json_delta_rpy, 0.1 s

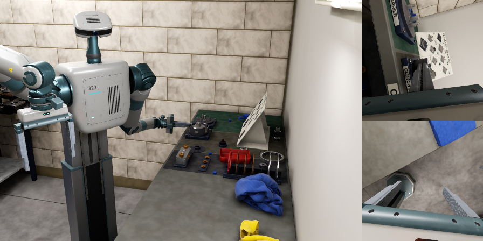R 465 -381 415, 0 0 -100, 0 -100 0, 128. L -176 791 55, 64 77 -6, 10 0 100, 3. Base. Camera 1428 -695 880, -71 62 -34, 66 75 1

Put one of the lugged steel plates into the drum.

{"left": {"position": {"x": -0.7, "y": 0.1, "z": -0.5}, "grip": 0.00}}
